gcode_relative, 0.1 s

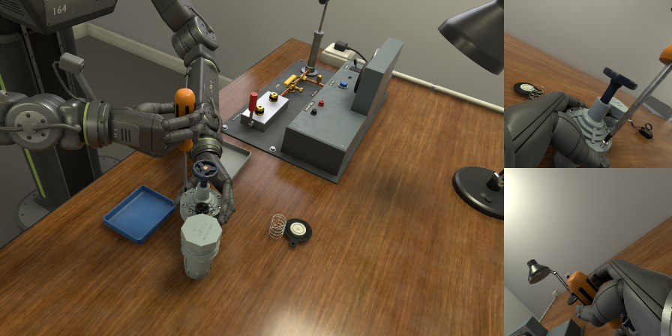R 569 -204 250, 28 95 -9, 96 -28 5, 18, tips 13 24 104, 19 54 105, 5 55 105, -8 36 47, -18 35 42. L 601 -223 70, 8 -95 -31, -100 -8 0, 71, tips 13 1 105, 18 -86 105, 3 -78 107, -11 -78 103, -23 -77 90. Camera 840 -581 566, -29 69 -67, 87 49 12

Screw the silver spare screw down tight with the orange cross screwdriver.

T1 G91 G1 X-0.6 Y-0.6 Z0.2 A-0.3 B0.2 C2.2 S18.0
T2 G91 G1 X-0.1 Y-0.1 Z0.0 A0.0 B0.0 C0.0 S55.8
